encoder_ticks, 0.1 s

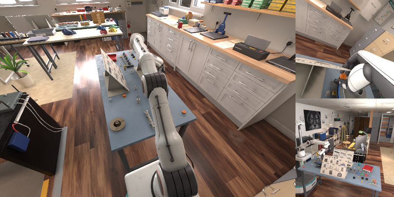R joints 8 53 37 -79 123 60, 735 -235 169, 0 -1 -100, -41 -91 1, 17, tips 20 47 176, 33 84 178, 8 86 177, -14 60 80, -31 59 72. Torso joints 460. Base. Head -22 45. Camera 18 125 689, 66 -27 -71, -37 -93 0
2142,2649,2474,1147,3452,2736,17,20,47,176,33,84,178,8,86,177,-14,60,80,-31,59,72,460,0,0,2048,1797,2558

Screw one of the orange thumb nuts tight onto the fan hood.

2141,2651,2472,1147,3452,2736,2,23,62,172,32,77,175,8,79,175,-14,61,79,-30,59,72,460,0,0,2048,1797,2558
